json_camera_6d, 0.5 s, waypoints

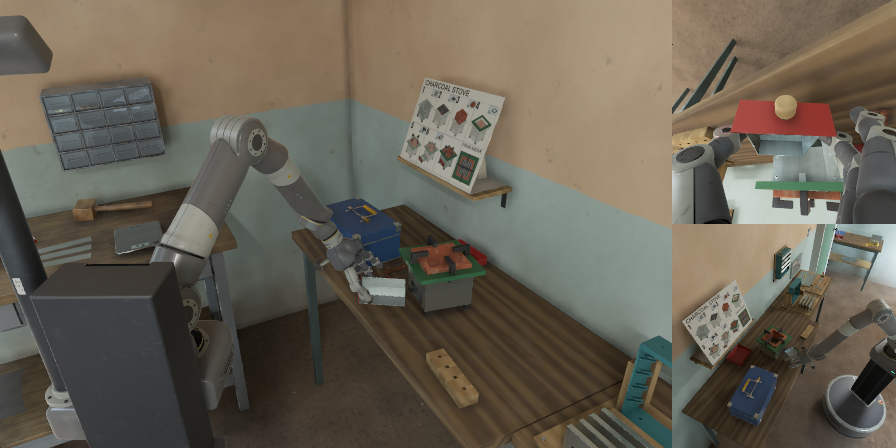R 99 186 1493, 58 76 30, 12 -45 89, 90, tips 0 -59 176, 30 95 176, 0 55 178, -30 99 175. Base. Camera 931, -5 -89 -45
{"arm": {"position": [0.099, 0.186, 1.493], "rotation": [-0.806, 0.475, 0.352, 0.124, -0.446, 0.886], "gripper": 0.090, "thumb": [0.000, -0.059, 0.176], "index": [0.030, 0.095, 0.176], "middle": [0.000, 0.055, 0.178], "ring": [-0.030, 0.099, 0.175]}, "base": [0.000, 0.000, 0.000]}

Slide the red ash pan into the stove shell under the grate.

{"arm": {"position": [0.129, 0.212, 1.514], "rotation": [-0.796, 0.596, 0.110, -0.203, -0.432, 0.879], "gripper": 0.076, "thumb": [0.000, -0.028, 0.172], "index": [0.030, 0.095, 0.176], "middle": [0.000, 0.012, 0.169], "ring": [-0.030, 0.098, 0.175]}, "base": [0.000, 0.000, 0.000]}
